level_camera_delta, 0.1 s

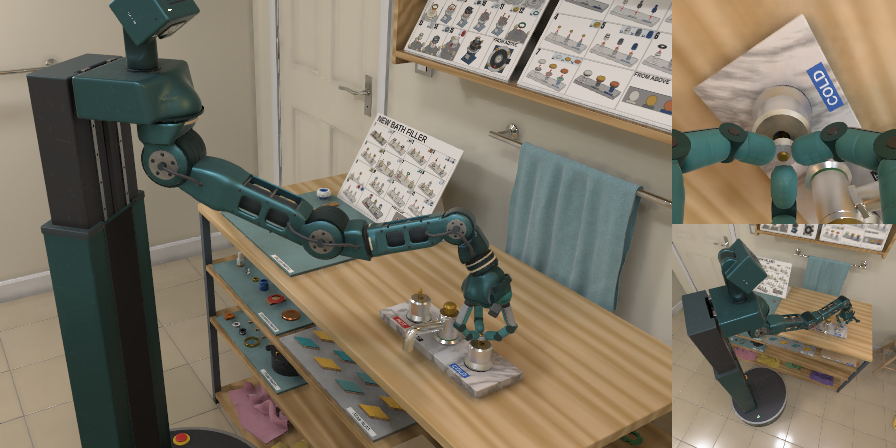R 304 811 1198, 0 100 0, -85 0 52, 14, tips 0 -16 136, 13 7 136, -13 8 137. Base. Camera 899, 1 42 91, 100 -1 0

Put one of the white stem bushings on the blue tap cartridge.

R500512500500500500486t500503498i495499497m504498498 B500500500
